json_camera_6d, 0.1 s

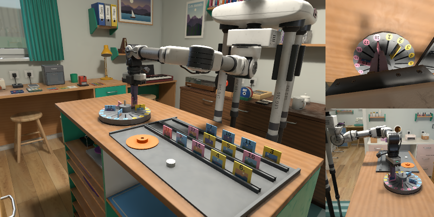R -143 -56 1047, -3 96 29, 87 17 -46, 2. Base. Camera 336, 2 -96 -29
{"arm": {"position": [-0.143, -0.056, 1.047], "rotation": [0.490, -0.236, 0.839, 0.871, 0.166, -0.462], "gripper": 0.002}, "base": [0.000, 0.000, 0.000]}

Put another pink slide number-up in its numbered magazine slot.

{"arm": {"position": [-0.143, -0.047, 1.050], "rotation": [0.490, -0.236, 0.839, 0.871, 0.165, -0.463], "gripper": 0.000}, "base": [0.000, 0.000, 0.000]}
